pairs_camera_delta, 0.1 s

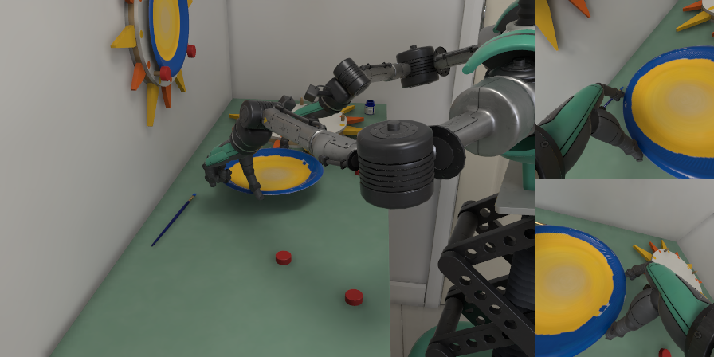R 79 -61 1291, -7 92 38, -69 -32 65, 96, tips 15 -14 122, 23 102 125, 6 106 126, -10 40 66, -22 39 60. L -65 17 1148, 10 83 54, 80 25 -54, 96, tips 14 13 122, 23 -105 124, 7 -106 125, -9 -40 66, -21 -39 60. Base. Camera 603, -3 -89 -46

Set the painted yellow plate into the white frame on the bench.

R: position x=+2 y=-18 z=+5 rotation rx=+0.0 ry=+0.5 rz=+0.2 grip=-8 thumb thumb_x=+6 thumb_y=+5 thumb_z=+2 index index_x=+2 index_y=-9 index_z=+2 middle middle_x=+0 middle_y=+0 middle_z=-1 ring ring_x=+0 ring_y=+0 ring_z=+0 little little_x=+0 little_y=+0 little_z=-1 | L: position x=+4 y=-21 z=+10 rotation rx=+0.3 ry=+0.9 rz=+0.3 thumb thumb_x=+5 thumb_y=-3 thumb_z=+1 index index_x=+3 index_y=-2 index_z=-1 middle middle_x=+0 middle_y=+0 middle_z=+0 ring ring_x=+0 ring_y=+0 ring_z=+0 little little_x=+0 little_y=+0 little_z=+0 | base forward=+0 left=+0 turn_left=+0.0
